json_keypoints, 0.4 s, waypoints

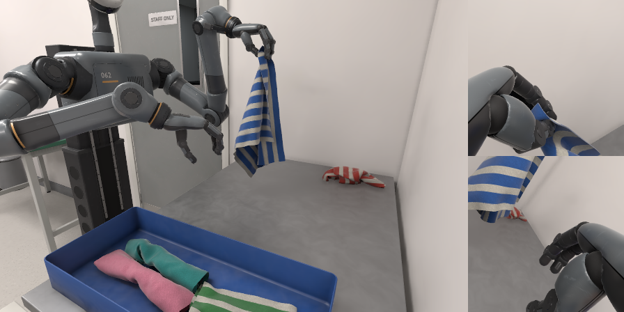R 526 -95 1047, 24 25 -94, 64 69 35, 49, tips 16 14 124, 27 79 124, 6 80 125, -16 80 121. L 569 183 1295, 47 1 -88, -88 -2 -47, 0, tips 18 -47 120, 24 -58 124, 6 -56 124, -13 -53 121. Base. Camera 913 -621 1260, -46 82 -32, 87 49 0
{"right": {"points": [497.3, -125.4, 1159.6, 503.8, -118.7, 1035.1, 547.8, -71.6, 1058.9], "thumb": [16.3, 14.3, 123.5], "index": [26.5, 79.3, 124.4], "middle": [5.6, 79.7, 124.6], "ring": [-15.5, 79.8, 120.9]}, "left": {"points": [512.5, 181.6, 1400.6, 560.2, 182.5, 1290.0, 577.9, 183.0, 1299.5], "thumb": [17.6, -46.6, 120.3], "index": [24.5, -57.8, 124.2], "middle": [5.6, -56.1, 123.5], "ring": [-13.1, -53.1, 121.3]}, "base": [0.0, 0.0, 0.000]}

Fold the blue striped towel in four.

{"right": {"points": [499.1, -125.6, 1158.7, 505.4, -118.9, 1034.2, 549.5, -71.7, 1058.0], "thumb": [16.4, 14.2, 123.5], "index": [26.2, 78.6, 124.4], "middle": [5.6, 79.8, 124.6], "ring": [-15.5, 80.0, 121.0]}, "left": {"points": [515.0, 181.5, 1399.9, 562.3, 182.3, 1289.2, 579.9, 182.8, 1298.5], "thumb": [19.5, -58.8, 114.8], "index": [23.5, -45.2, 119.2], "middle": [5.6, -52.4, 121.4], "ring": [-13.3, -53.8, 121.3]}, "base": [-63.8, -0.2, 0.007]}
